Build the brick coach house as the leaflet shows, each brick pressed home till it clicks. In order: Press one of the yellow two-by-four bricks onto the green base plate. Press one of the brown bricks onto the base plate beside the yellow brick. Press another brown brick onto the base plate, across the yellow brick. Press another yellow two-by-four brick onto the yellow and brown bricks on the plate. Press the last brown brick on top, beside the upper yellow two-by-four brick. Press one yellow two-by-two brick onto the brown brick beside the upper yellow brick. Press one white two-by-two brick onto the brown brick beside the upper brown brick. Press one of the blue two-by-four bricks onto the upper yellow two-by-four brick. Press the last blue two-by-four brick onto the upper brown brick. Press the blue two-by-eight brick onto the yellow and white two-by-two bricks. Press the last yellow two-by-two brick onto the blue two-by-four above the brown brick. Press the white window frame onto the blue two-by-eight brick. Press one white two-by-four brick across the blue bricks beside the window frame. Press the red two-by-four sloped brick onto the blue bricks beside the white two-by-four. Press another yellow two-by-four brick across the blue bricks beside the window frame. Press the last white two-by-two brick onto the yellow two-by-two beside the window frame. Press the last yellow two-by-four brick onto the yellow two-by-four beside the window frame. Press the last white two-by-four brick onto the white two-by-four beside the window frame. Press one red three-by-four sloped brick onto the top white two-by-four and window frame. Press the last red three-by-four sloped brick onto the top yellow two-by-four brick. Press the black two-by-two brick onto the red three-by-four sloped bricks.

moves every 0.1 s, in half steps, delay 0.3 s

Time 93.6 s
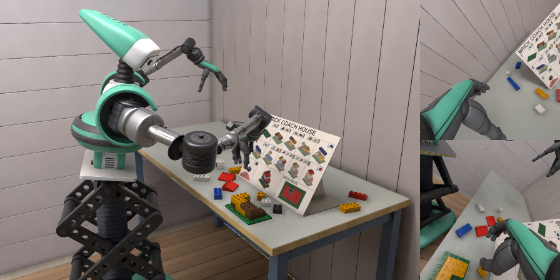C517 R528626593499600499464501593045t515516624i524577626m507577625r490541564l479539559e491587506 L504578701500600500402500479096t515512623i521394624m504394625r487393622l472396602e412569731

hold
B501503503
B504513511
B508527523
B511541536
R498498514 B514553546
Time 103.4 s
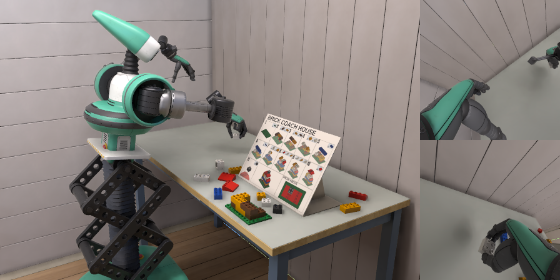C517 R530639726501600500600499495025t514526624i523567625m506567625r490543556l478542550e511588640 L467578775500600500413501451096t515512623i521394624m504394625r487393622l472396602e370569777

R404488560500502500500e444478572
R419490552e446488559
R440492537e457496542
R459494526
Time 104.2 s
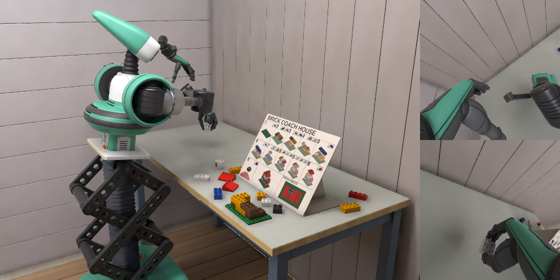C517 R497635747500600499600500493025t514526624i523567625m506567625r490543556l478542550e492584666 L466578775500600500413501451096t515512623i521394624m504394625r487393622l472396602e370569777

hold
B500499497
B499497488
B497493475
B495490461
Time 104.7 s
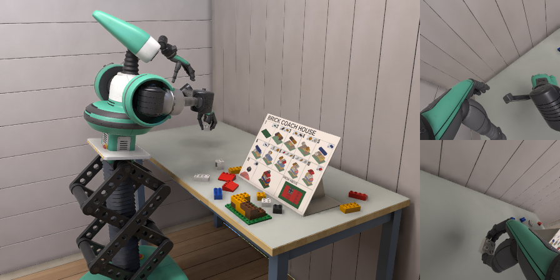C517 R496635747500600500600500493025t514526624i523567625m506567625r490543556l478542550e492585666 L467578775500600500413501451096t515512623i521394624m504394625r487393622l472396602e370569777

B493486448
B492483437
B491481428
B490480422
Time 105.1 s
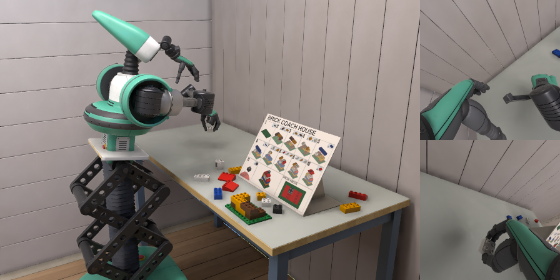C517 R502635740500600500599500487025t514526624i523567625m506567625r490543556l478542550e493585659 L474578769501600500410501456096t515512623i521394624m504394625r487393622l472396602e378569777

B490479419
B489478418
B490478419
B490479422
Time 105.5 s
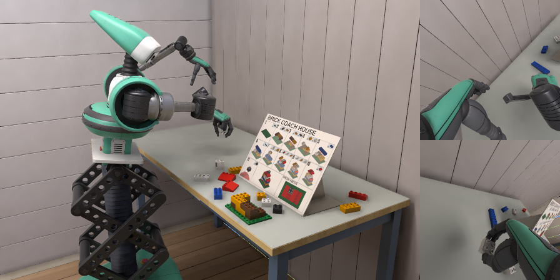C517 R518635712500600500595500469025t514526624i523567625m506567625r490543556l478542550e493585634 L495578746500600500403500474096t515512623i521394624m504394625r487393622l472396602e403569772

B491481429
B492484438
B494487449
B496490461
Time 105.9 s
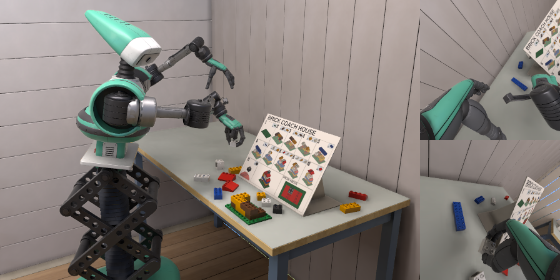C517 R528635676500600500586500448025t514526624i523567625m506567625r490543556l478542550e487585606 L514578714500600500400500496096t515512623i521394624m504394625r487393622l472396602e430569760

B497493475
B499497488
B501499491
R499500502 B505500482
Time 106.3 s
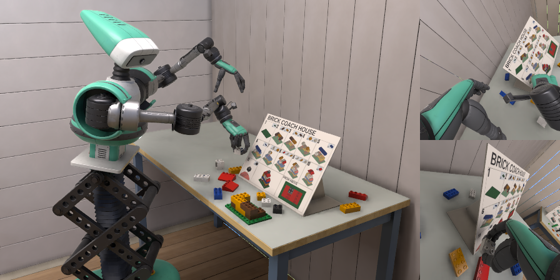C517 R531635651500600500577500436025t514526624i523567625m506567625r490543556l478542550e479585588 L522578691500600500401500511096t515512623i521394624m504394625r487393622l472396602e446569749

B509499467
B513499454
Rt503531488i498483495 B516497442
B519497432
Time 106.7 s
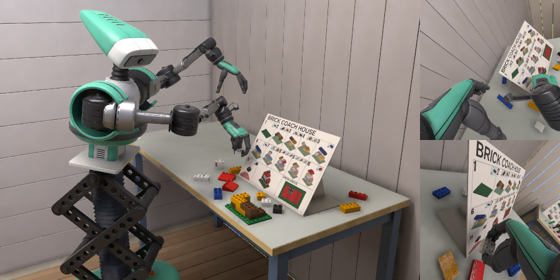C517 R531635646500600500574500433025t514526624i523567625m506567625r490543556l478542550e478585584 L525577686501600500401501515096t515512623i521394624m504394625r487393622l472396602e451569746

B520497424
B521497420
B522496418
B522496419
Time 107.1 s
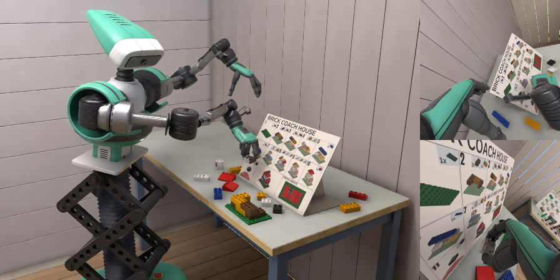C517 R539635624500600500563500423025t514526624i523567626m506567625r490543556l478542550e477585571 L538578664500600500404501530096t515512623i521394624m504394625r487393622l472396602e474569736

B521497421
B520497427
B518498435
B515498446
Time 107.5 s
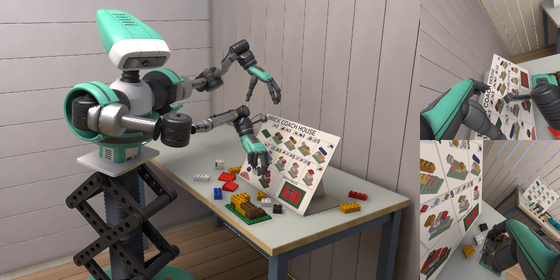C517 R544635590500600500545500411025t514526624i523567626m506567625r490543556l478542550e471585553 L552578630500600500413500550096t515512623i521394624m504394625r487393622l472396602e505569714

B511499458
B507499472
B503500486
hold
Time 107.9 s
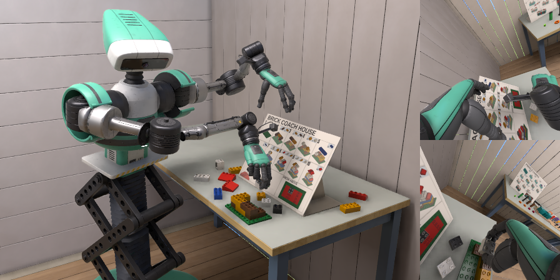C517 R542636562500600500527500404025t514526624i523567626m506567625r490543556l478542550e463585540 L557578600500600500424500565096t515512623i521394624m504394625r487393622l472396602e527569691

hold
hold
hold
hold
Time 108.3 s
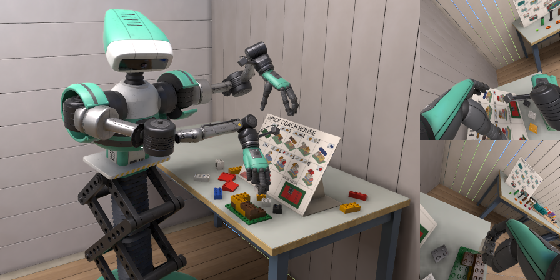C517 R540635555500600500522500403025t514526624i523567626m506567625r490543556l478542550e461585536 L557578591500600500428500569096t515512623i521394624m504394625r487393622l472396602e532569684

hold
hold
R516484502500494500500
R528476504500488500500
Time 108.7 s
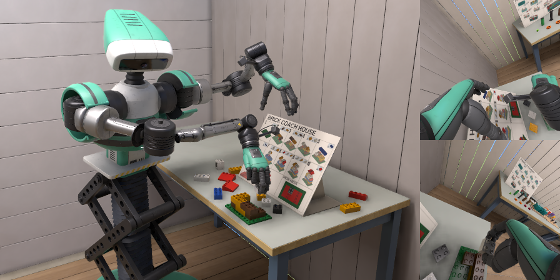C517 R540635555500600500522500403025t514526624i523567626m506567625r490543556l478542550e461585536 L557578591500600500428500569096t515512623i521394624m504394625r487393622l472396602e532569684

R520498510500476500500
R499534518500470500500
R490556522500472500500
R490556520500480500500
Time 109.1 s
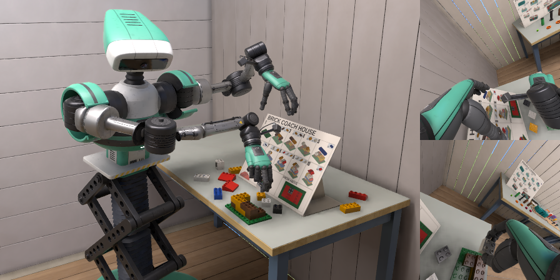C517 R543633555500600500526500403025t514526624i523567626m506567625r490543556l478542550e462583538 L557578592500600500428501569096t515512623i521394624m504394625r487393622l472396602e532569684

R494544515500488500500
R497528510500494500500
Rt503530489m499486494
hold
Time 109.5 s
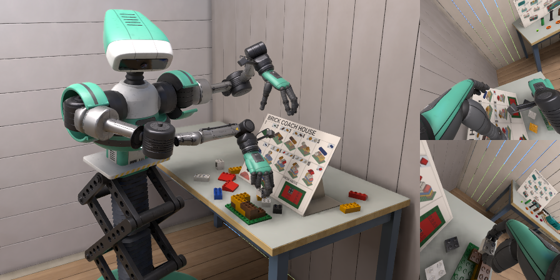C517 R542642559499600500543500410025t514526624i523567626m506567625r490543556l478542550e460587535 L557578591500600500428501569096t515512623i521394624m504394625r487393622l472396602e532569684

R500500500
hold
hold
hold
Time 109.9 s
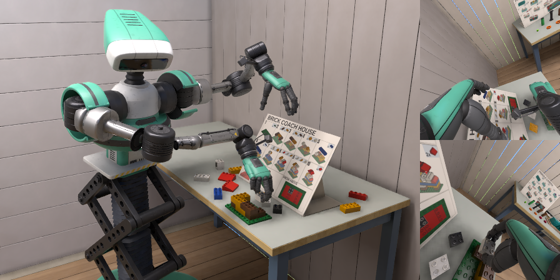C517 R542645560499600500545500411025t514526624i523567626m506567625r490543556l478542550e460589536 L557578592500600500428501569096t515512623i521394624m504394625r487393622l472396602e532569684

R494510498501502498500
R488522497501504496500
R491528495
R495526496
R498522499
R496522499e495522503
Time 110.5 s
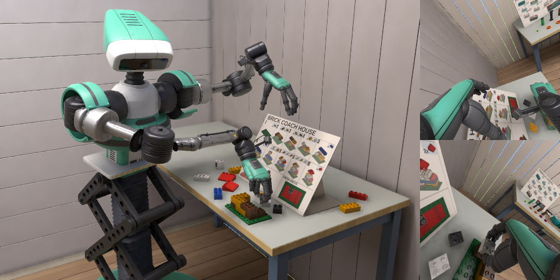C517 R541647560501600500544500410025t514526624i523567626m506567625r490543556l478542550e459590535 L557578592500600500428501569096t515512623i521394624m504394625r487393622l472396602e532569684

R496516499
hold
R500504500
R500504500
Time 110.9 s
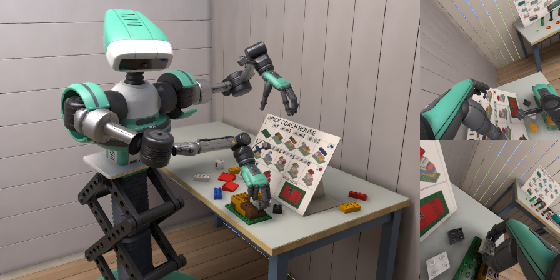C517 R540652559501600500543500410025t514526624i523567626m506567625r490543556l478542550e458594535 L557578592500600500428501569096t515512623i521394624m504394625r487393622l472396602e532569684

R500504500
hold
hold
hold
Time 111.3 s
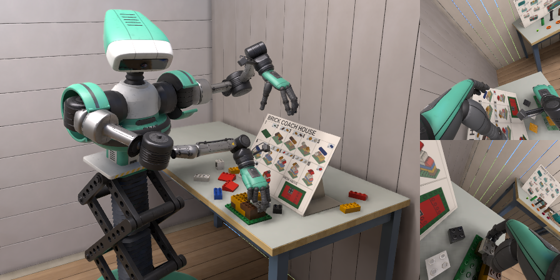C517 R540654559501600500543500410025t514526624i523567626m506567625r490543556l478542550e458595535 L557578592500600500428501569096t515512623i521394624m504394625r487393622l472396602e532569684

hold
R500504500
R500508500
R500512500
R500514500
R500518500t503531488i498482494m500485494
R500518500
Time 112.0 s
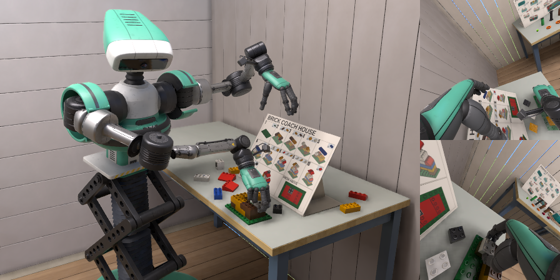C517 R540654559501600500543500410025t514526624i523567626m506567625r490543556l478542550e458595535 L557578592500600500428501569096t515512623i521394624m504394625r487393622l472396602e532569684

R499518502e496518507
R499518502t504534487i498482494m499485494
Rt504536485i498481493
Rt505536485m499484494
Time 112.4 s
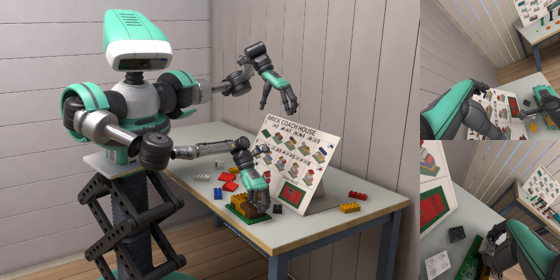C517 R540655559502600500543499410025t514526624i523566625m506566624r490543556l478542550e458596536 L557577592501600500428501569096t515512623i521394624m504394625r487393622l472396602e532569684

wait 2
Lr500502500
Li501500500m501500500r500520501l501508504
Li502500500r501552487l503537506
Li502500500m502500500r502562457l507561486
Lr502543447l506555457
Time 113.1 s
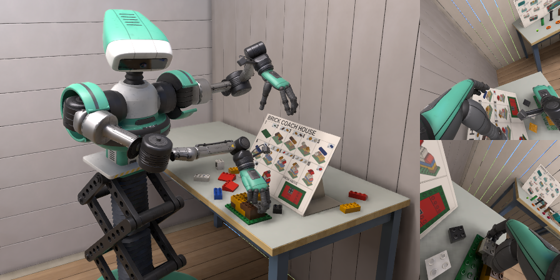C517 R540656559502600500543499410025t514526624i524566625m506567624r490543556l478542550e457597536 L557577592501600500428501569096t515512623i521394624m504394625r488395622l472396602e532569684

Lr502515460l504527453
Li501500500r501502487l501504471
Lr500500498l500499493
Rt504528490i498485495m500488495 L504498501t500498501i500506501m500503500r500499497l501499497
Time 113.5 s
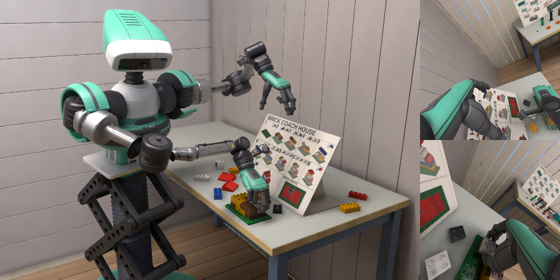C517 R540656559502600500543499410025t514526624i524566625m506567624r490543556l478542550e457597536 L557577592501600500428501569096t515512623i523394624m506394625r489460576l479462578e532569684

R499508502t501510498i499495499m500496499 L510488507500504500500t500492501i500511501m500508500r500499496
R499502502t500499500i500501500m500501500 L521478521500508500500t500489501i500514501m500512500
R499500502t500499500i500501500 L540480541502514499500t500488501i500512500m500512500
R499494502t500498500i500501500m500501500 L555490561503520497500t500489500i500504500m500511500
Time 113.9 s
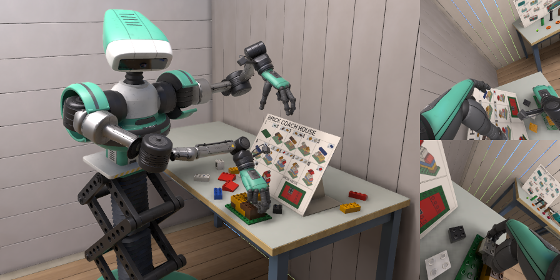C517 R540656559502600500543499410025t514526624i524566625m506567624r490543556l478542550e457597536 L557577592501600500428501569096t515511623i524398625m506395625r490460568l479461561e532569684

R499470502t500498500i500502500m500502500 L569506578504528495500t500495500i500503500m500505500
R497442497t500494500i500505500m500506500r500499501l500499501 L577516588504532495500t500496500m500504500
R482428476500490500500t501493500i500508500m500509501r500499502l501497503 L582524592504532495500t500494500i500504500m500503500
R462432452500478500500t501495500m500506501r500498506l500499504e464470415 L582526592504532493500t500498500i500501500m500502500
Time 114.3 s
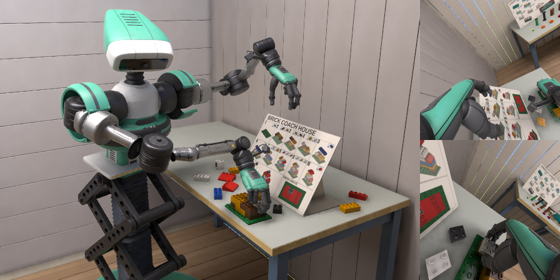C517 R540655559501600500543500410031t514523624i524568625m506569624r490543556l478542550e457597536 L566574601502600501436500577071t515497625i524411626m506410625r490460566l479461559e529569688

R446440427500468500500r500499504l501498504e437470391 L581528589504530493500t500494500i500502500m500503500
R436446417500462500500r500499507l501499505e418472385 L580526591505530491500t500501500i500499500m500499500
R433450413499456502500r500499505e402474391 L577522595503526488500m500499500
R431454414499452502500l500501503e391474401 L574522598504526487500
